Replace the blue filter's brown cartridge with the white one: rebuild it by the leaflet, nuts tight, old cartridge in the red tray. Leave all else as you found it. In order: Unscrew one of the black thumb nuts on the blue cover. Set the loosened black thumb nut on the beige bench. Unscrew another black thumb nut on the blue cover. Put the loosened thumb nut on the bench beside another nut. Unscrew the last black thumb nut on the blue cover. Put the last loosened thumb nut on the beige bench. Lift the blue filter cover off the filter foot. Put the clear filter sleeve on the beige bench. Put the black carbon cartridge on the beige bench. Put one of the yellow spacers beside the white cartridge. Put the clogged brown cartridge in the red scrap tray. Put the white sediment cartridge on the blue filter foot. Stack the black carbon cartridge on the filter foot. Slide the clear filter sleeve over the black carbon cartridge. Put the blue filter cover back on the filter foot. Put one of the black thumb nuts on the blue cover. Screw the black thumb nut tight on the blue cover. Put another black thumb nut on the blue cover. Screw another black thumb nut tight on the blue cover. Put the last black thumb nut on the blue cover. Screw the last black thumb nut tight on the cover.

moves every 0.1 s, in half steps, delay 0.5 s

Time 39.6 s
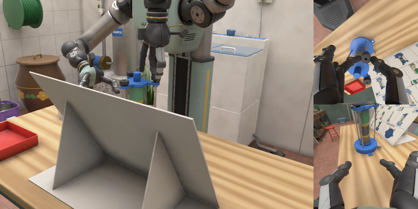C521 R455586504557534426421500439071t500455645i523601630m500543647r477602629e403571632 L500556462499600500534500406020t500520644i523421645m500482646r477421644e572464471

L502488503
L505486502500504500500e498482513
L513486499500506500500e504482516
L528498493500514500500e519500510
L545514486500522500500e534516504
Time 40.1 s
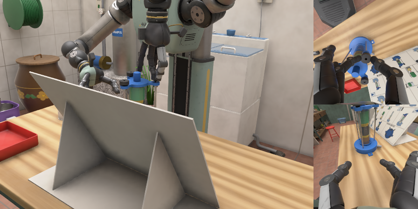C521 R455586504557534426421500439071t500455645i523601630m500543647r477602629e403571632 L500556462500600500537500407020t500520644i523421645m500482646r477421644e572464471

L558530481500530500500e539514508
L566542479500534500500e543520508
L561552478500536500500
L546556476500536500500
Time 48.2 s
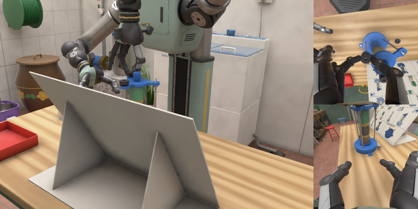C521 R455586504557534426421500439071t500455645i523601630m500543647r477602629e403571632 L480558476500600500575500434020t500520644i523417643m500482646r477418643e551465466

L499498503498396501500t500501500i500499500m500500501r500498499
L500498504500434500500m500499500
L499498503500486500500t500501499
L501498502500542500500m500499499e497502499
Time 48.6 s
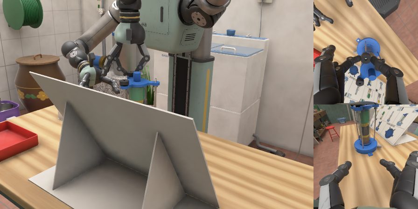C521 R455586504557534426421500439071t500455645i523601630m500543647r477602629e403571632 L480558476501600500599499511020t500520644i523421645m500482646r477421645e551466465

L501498502500588500500t500503500m500498500
L501498502500608500500m500497500
L501498502500612500500t500502500m500498500e497492504
L504500503502610499500t500501500i500498498r500497498
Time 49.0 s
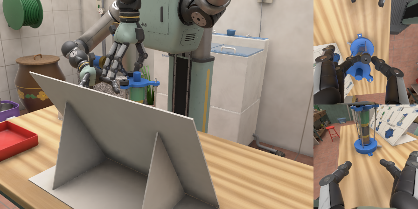C521 R455586504557534426421500439071t500455645i523601630m500543647r477602629e403571632 L480558476500600500576500565024t500522644i523420645m500480647r477420644e551466465

L503500501502612499500i500488492m500498500r500488493
L501498502500610500500i500485490r500486492
L501498502500610500500i500484490r500487491e496492505
L501498502502612499500t500501501i500489492r500489492
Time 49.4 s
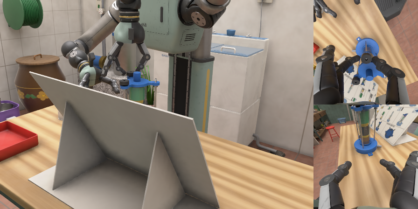C521 R455586504557534426421500439071t500455645i523601630m500543647r477602629e403571632 L480557476500600500600500507029t500525644i523420645m500478646r477420644e551465466

L501498502502612499500i500491493r500492493
L501498502501610502500r500494495
L501498502501610502500i500497498r500497497e498494505
L501498502500612500500i500496496
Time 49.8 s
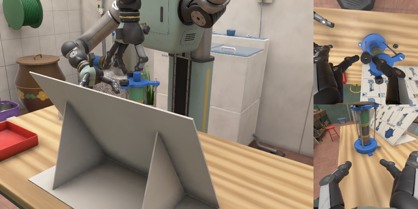C521 R455586504557534426421500439071t500455645i523601630m500543647r477602629e403571632 L480558476500600500573500431031t500525644i523409638m500476646r477408638e551463467

L501498502500612500500t500498500m500501500r500499499e496508493
L501498502500610500500t500495500m500505500
L501500502500602500500t500495500r500499500e496504497
L502498503500566500500t500495500m500505500
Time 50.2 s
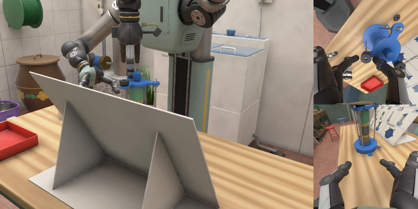C521 R455586504557534426421500439071t500455645i523601630m500543647r477602629e403571632 L480558476500600500498500400032t500526645i523401632m500476646r477399630e551460469

L502498503500516500500t500499500m500501500
L501498502500456500500t500494498i500502502m500509497r500503503
L501500502500412500500t500488495i500504504m500519492r500505504
L503500501500394500500t500481492i500506505m500528487r500507506
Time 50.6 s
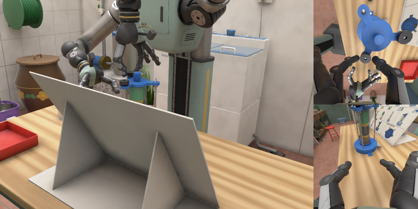C521 R455586504557534426421500439071t500455645i523601630m500543647r477602629e403571632 L480558476500600500425500433028t500524645i523398629m500478646r477398629e551461469

L501498502498390501500t500481491i500506505m500528486r500506505e497514490
L501496502497388499500t500480492i500506505m500529487r500506505
L501496502500390500500i500506505r500506505
L501496502500390500500i500507505r500506505
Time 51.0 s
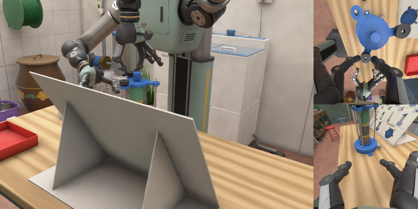C521 R455586504557534426421500439071t500455645i523601630m500543647r477602629e403571632 L480557477500600500428500430022t500521645i523398630m500481646r477398630e551461469

L501498502498390501500i500506504e497514490
L502498503497388499500
L502498503500388500500t500481492i500504503m500527487r500501501
L502498503500390500500i500505503e498510492
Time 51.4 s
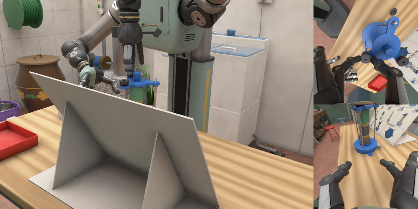C521 R455586504557534426421500439071t500455645i523601630m500543647r477602629e403571632 L480558476500600500502500400019t500520644i523404635m500482645r477405636e551463467

L502498503500388500500i500504502m500526488
L500498504500388500500i500500499
L500498504499390498500t500486495i500499499m500520492e494492506
L500498504497388499500t500495499i500499500m500507498
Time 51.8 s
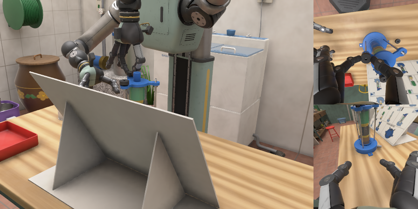C521 R455586504557534426421500439071t500455645i523601630m500543647r477602629e403571632 L480558476500600500575500434019t500520644i523411640m500483646r477412641e551465466

L500498504497396499500t500501500i500501501m500500501
L500498504500436500500i500501501m500499500
Lt500501500
Lm500500499
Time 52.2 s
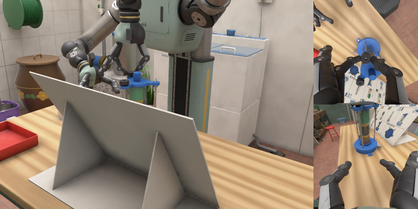C521 R455586504557534426421500439071t500455645i523601630m500543647r477602629e403571632 L480558476500600500599500511019t500520644i523415642m500483646r477411640e551467464

Lt500503499m500498499
Lt500504499m500497499
Lm500497500
L501498502500510500500t500501500i500495497r500496497
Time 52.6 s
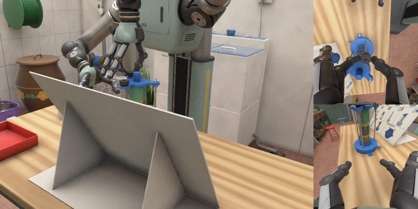C521 R455586504557534426421500439071t500455645i523601630m500543647r477602629e403571632 L480557476501600500576500565023t500522645i523415642m500481646r477411640e551466465

L501498502500550500500t500501501i500491494m500498501r500493495
L501498502501590502500i500488491r500489492
L501498502501608502500r500492494e499494503
L501498502500610500500r500495496
L501498502500610500500i500495496m500499500r500496497
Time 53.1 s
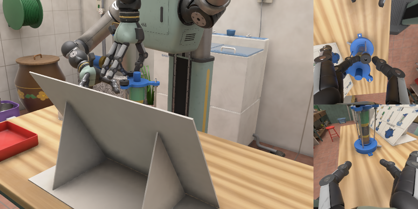C521 R455586504557534426421500439071t500455645i523601630m500543647r477602629e403571632 L480558476501600500576499565029t500525644i523415642m500478645r477411640e551466465

L501498502500612500500i500496497r500496496e496494505
L501498502500610500500i500495496
L501500502502610499500r500496497
L501500502502612499500i500496496r500497498
